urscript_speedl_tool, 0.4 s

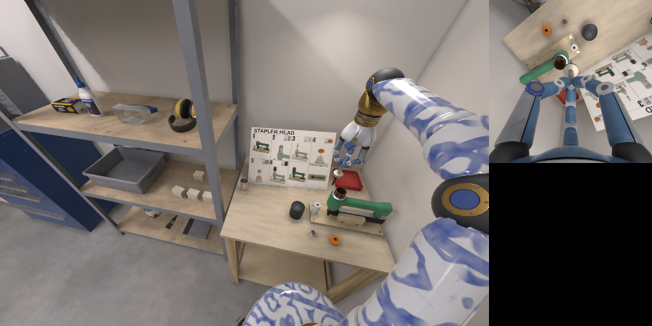R 340 394 445, 0 100 0, -31 0 95, 6, tips 0 -10 146, 10 6 146, -10 6 146. Head 18 42. Camera 732, 0 67 74, 100 0 0

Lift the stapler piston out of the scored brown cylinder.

speedl(in_tool([0.030, 0.017, 0.169, 0.00, 0.00, 0.00]), a=5)
rq_move(249)
set_thumb([0.000, 0.000, 0.000])
set_index([0.000, 0.000, 0.000])
set_middle([0.000, 0.000, 0.000])
set_head([0.00, 0.00])
